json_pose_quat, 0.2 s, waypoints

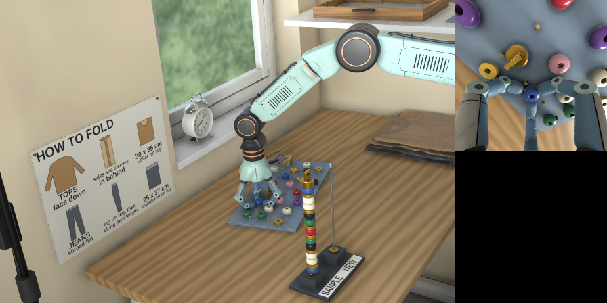R 602 186 6, 0 0 -100, -63 78 0, 28, tips 0 -22 131, 19 11 131, -19 11 130. Base. Camera -259 1373 817, 57 -72 -40, -80 -59 -10
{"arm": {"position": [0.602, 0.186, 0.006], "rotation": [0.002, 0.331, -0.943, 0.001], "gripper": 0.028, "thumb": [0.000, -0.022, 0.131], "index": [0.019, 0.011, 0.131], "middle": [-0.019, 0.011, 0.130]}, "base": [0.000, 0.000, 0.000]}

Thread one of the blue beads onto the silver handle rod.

{"arm": {"position": [0.601, 0.187, 0.006], "rotation": [0.003, 0.331, -0.944, 0.000], "gripper": 0.029, "thumb": [0.000, -0.025, 0.133], "index": [0.022, 0.012, 0.132], "middle": [-0.022, 0.013, 0.132]}}
